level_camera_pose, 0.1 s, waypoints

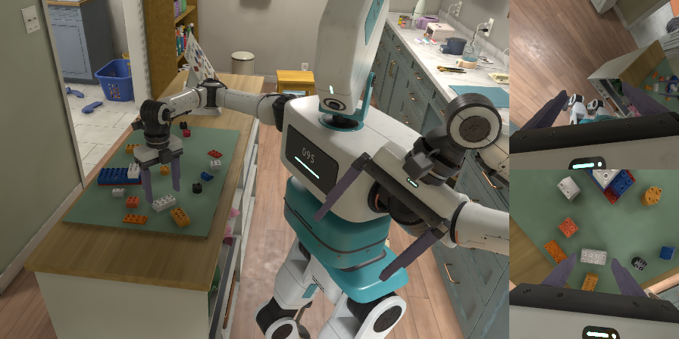R -241 709 975, 1 100 0, 73 0 68, 81. L 182 448 496, -43 90 7, -73 -39 56, 128. Base. Camera 770, 2 53 84, 100 -4 0
R440677494501600500573500568081 L545612374457590507427461556128 B500500500

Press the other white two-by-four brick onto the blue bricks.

R440677494501600500573500569081 L545612374458590507427462557128 B499500500
